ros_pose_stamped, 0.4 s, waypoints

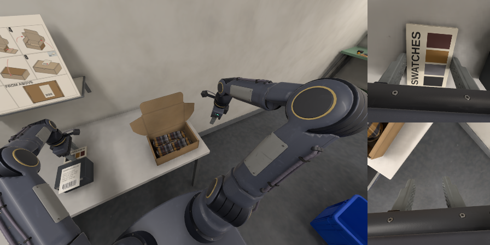R 405 -396 163, 18 1 -98, 69 -71 12, 43. L 628 358 14, -1 0 -100, -100 1 1, 70. Base. Camera 44 -35 665, 60 -30 -74, -45 -90 0
right_pose: {position: {x: 0.4050, y: -0.3956, z: 0.1625}, orientation: {x: 0.921, y: 0.379, z: 0.084, w: 0.031}}
right_gripper: {position: 0.0434}
left_pose: {position: {x: 0.6281, y: 0.3580, z: 0.0140}, orientation: {x: 0.704, y: -0.710, z: -0.003, w: 0.003}}
left_gripper: {position: 0.0696}
base: {forward: 0.0000, left: 0.0000, turn_left: 0.000}

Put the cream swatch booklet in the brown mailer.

right_pose: {position: {x: 0.4051, y: -0.3958, z: 0.1624}, orientation: {x: 0.921, y: 0.379, z: 0.084, w: 0.031}}
left_pose: {position: {x: 0.5870, y: 0.3391, z: 0.0819}, orientation: {x: 0.704, y: -0.710, z: -0.003, w: 0.002}}
left_gripper: {position: 0.0637}
base: {forward: 0.0001, left: 0.0000, turn_left: 0.000}
